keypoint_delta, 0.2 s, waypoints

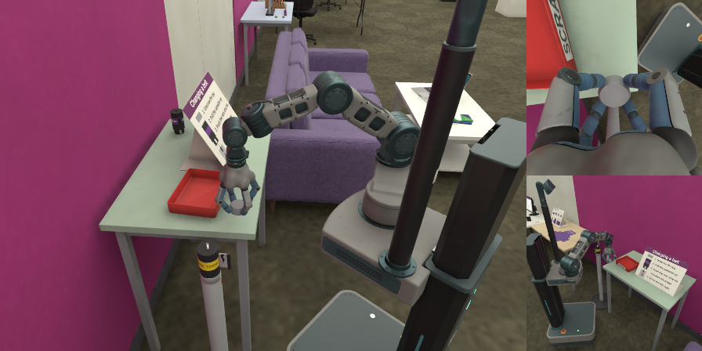R -81 757 943, 0 100 0, 52 0 -86, 48, tips 0 -34 156, 34 0 156, 0 33 157, -33 0 156. Base. Camera 833, 0 56 83, 100 0 0

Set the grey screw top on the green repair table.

R501509499507500488492500513t500521491i467500483m500466482r534500483 B500500500
